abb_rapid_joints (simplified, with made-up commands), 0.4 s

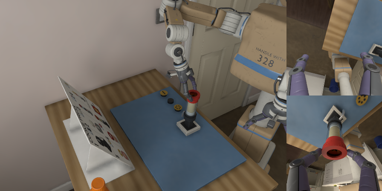R joints 120 60 -124 117 -60 30 -47, 308 -280 250, -14 41 -90, -95 -30 1, 57, tips 0 -37 146, 0 37 147. L joints 127 -5 -124 75 -63 45 -100, 427 78 328, 0 0 -100, 0 -100 0, 126, tips 0 75 146, 0 -74 147. Torso joints 740. Base. Camera 1100 98 978, -57 -50 -65, -64 76 -2
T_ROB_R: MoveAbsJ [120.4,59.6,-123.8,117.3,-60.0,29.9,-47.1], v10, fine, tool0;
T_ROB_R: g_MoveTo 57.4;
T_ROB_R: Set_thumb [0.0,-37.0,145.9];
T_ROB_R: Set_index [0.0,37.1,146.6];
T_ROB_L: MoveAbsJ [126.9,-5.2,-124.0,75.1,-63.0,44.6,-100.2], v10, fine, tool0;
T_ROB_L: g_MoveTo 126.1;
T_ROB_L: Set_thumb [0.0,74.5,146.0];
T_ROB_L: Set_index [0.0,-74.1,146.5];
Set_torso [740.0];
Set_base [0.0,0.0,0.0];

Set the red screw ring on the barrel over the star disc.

T_ROB_R: MoveAbsJ [119.4,59.7,-124.0,117.3,-59.4,29.0,-47.5], v20, fine, tool0;
T_ROB_R: g_MoveTo 42.7;
T_ROB_R: Set_thumb [0.0,-32.2,145.2];
T_ROB_R: Set_index [0.0,29.6,145.8];
